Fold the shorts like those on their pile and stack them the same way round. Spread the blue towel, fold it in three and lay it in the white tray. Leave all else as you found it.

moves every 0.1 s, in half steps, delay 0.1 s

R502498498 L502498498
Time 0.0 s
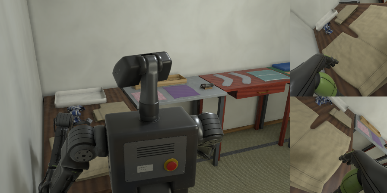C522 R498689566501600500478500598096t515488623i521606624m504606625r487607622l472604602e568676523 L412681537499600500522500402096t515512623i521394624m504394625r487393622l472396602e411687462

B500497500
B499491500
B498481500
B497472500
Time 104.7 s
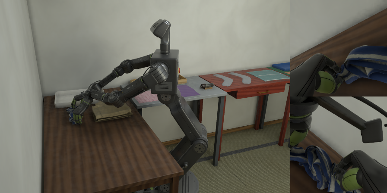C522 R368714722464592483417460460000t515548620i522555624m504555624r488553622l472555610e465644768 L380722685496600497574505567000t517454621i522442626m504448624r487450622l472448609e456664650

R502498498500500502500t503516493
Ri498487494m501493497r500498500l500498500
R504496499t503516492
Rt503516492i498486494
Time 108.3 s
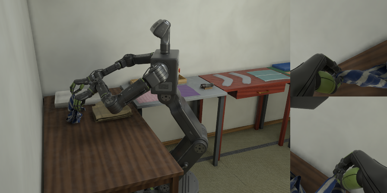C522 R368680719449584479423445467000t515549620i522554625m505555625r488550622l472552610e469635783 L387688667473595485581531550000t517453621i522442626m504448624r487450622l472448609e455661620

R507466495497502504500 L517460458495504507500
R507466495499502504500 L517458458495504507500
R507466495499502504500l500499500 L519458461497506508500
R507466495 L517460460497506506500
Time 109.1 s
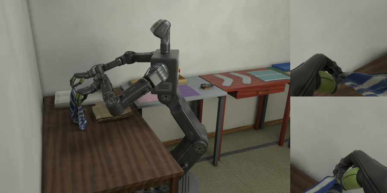C522 R370667717445581479425441470000t515548620i522554625m504554625r488550622l472551610e470631786 L394671649463591481581542541000t517453621i522442626m504448624r487450622l472448609e459655600

R508464491498502502500 L520458455499504506500e519472450
R508462489500502502500 L522456453497504506500
R510460488500500502500 L523454451497504506500
R510460490500500502500e496476497 L521454451497504506500
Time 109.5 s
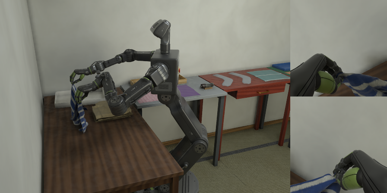C522 R371659715444580479425440471000t515548620i522554625m504554625r488550622l472551610e470627786 L397662639458589481580546538000t517453621i522442626m504448624r487450622l472448609e464650589

R508460489499502504500e498478498 L521454451497504504500
R508462487e497480495 L521454451497504504500
R508464489e495480495 L522458453499504506500
R510468492498500502500e497482495 L522462455499504506500
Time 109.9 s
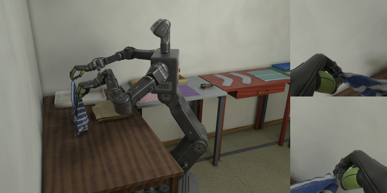C522 R372651712443579479426439472000t515548620i522554625m504554625r488550622l472551610e469622786 L402653628455587481580549535000t517453621i522442626m504448624r487450622l472448609e471642579

R510466490e497486495 L519460459497504506500
R508468491500502502500e499484496 L517462462497504506500
R507472493500502502500 L516468468499504506500
R507480493500502502500 L515474472499504506500
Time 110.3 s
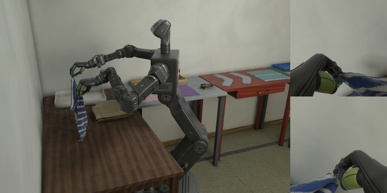C522 R373645710441578479427438473000t515548620i522554625m504554625r488550622l472551610e469618785 L405645619451585481579553531000t517453621i522442626m504449624r487450622l472448609e480636570

R505478495 L512476478497504506500
R505486497500500502500 L511484486497504506500
R504492499499500504500 L508490491
R504496501 L505494497499502504500
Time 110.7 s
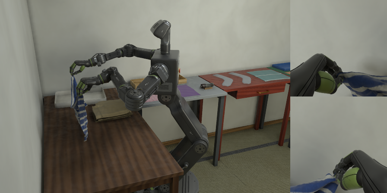C522 R374641708440577479427436473000t515548620i522554625m504554625r488550622l472551610e469616785 L407641615447582481578557528000t517453621i522442626m504449624r487450622l472448609e488632565

hold
hold
hold
hold
